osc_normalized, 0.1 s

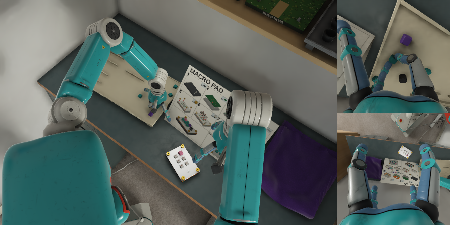R 419 35 559, 0 0 -100, -1 100 0, 126, tips 0 -73 123, 72 0 123, 0 72 123, -72 0 123. L 362 492 40, -1 0 -100, -93 -37 1, 13, tips 0 12 124, 95 0 110, 0 -15 124, -96 0 109. Base. Camera 194 -184 1245, 15 46 -88, 97 -25 4

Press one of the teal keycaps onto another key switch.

[0.000, 0.000, 0.000, 0.000, 0.000, 0.000, -1.00, 0.000, 0.000, 0.000, 0.000, 0.000, 0.000, 0.000, 0.000, 0.000, 0.000, 0.000, 0.000, 0.000, 0.000, 0.000, 0.000, 0.000, 0.000, 1.00, 0.000, -0.025, -0.017, -0.016, 0.000, 0.013, 0.000, 0.038, -0.023, 0.017, 0.000, 0.013, 0.000, 0.000, 0.000]
